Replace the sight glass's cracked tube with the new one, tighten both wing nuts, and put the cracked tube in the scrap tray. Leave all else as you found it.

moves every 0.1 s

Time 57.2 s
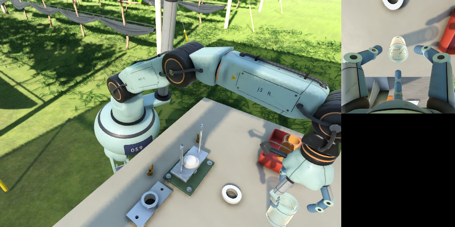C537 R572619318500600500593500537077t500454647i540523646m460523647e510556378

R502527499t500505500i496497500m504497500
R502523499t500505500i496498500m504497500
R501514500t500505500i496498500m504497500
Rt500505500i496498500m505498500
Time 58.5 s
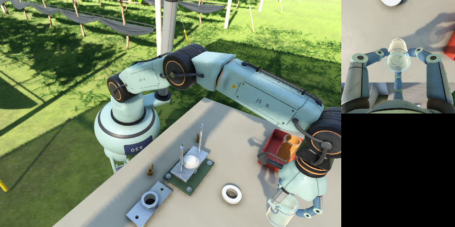C537 R573627318500600500593500537050t500466647i528516647m471516647e510557378

Rt500515495i485492494m518490493
R500498500t500515495i483491493m518489493
R500489500
R499478501
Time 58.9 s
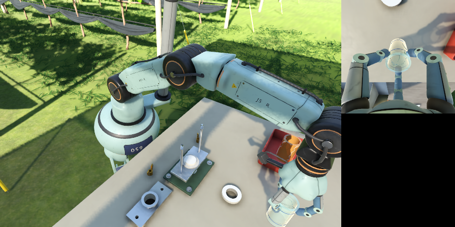C537 R573625318500600500593500537047t500469646i527516646m473516647e510557378

R494464505
R487453509
R476452517
R466460523
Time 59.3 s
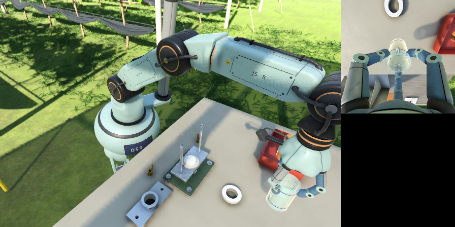C537 R567607322500600500593500537047t500469646i527516646m473516647e504546382

R458469529
R454481533
R452489535
R450495535
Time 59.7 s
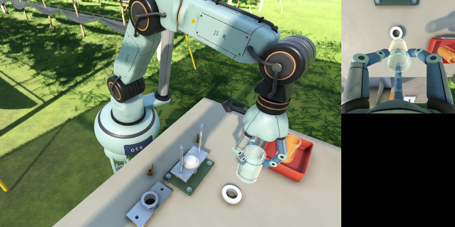C537 R547598336501600499593500537047t500469646i527516646m473516647e486524397

R451499534
R450501535
R452502534
R454505532
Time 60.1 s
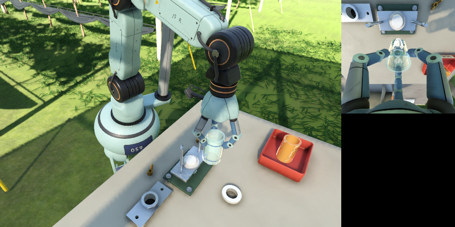C537 R526598351501600499593500537047t500469646i527516646m473516647e468513413

R465512525
R479517515
R491521506
R497521502
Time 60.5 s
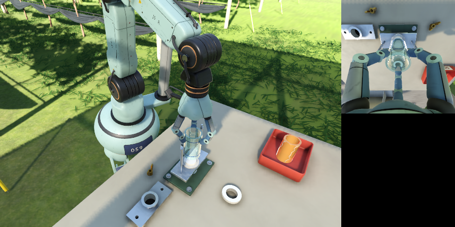C537 R515605359500600500593500537047t500469646i527516646m473516647e461511420

R500513500
hold
hold
hold
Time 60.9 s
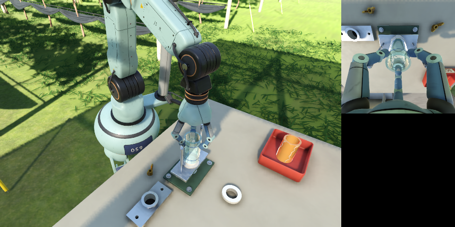C537 R515609359500600500593500537047t500469646i527516646m473516647e462511419

R500505500
R500511501
R500512500
R500509500i483492494m518490493
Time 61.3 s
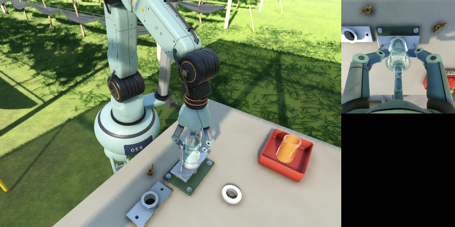C537 R515613359500600500593500537047t500469646i527516646m473516647e463511417

R500505500
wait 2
Rt500507498i491496497m509495497
R500500500t500499500i499500500m501500500
Rt500498500i502501500m498501500
Rt500496500i503502500m497502500
Rt500490500i509505500m491505500
